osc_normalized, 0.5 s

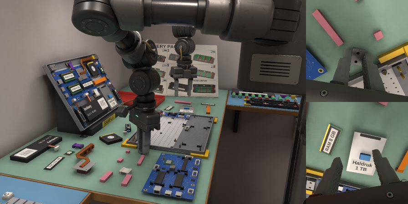R 388 -317 897, 0 0 -100, -82 -58 0, 51. L 389 185 837, 0 0 -100, 77 -64 0, 20. Base. Camera 95 987 1222, 30 -91 -27, -95 -32 3

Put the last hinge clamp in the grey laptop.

[0.000, 0.000, 0.000, 0.000, 0.000, 0.000, 0.08, 0.000, 0.004, 0.135, 0.000, 0.000, 0.000, 0.75, 0.000, 0.000, 0.000]
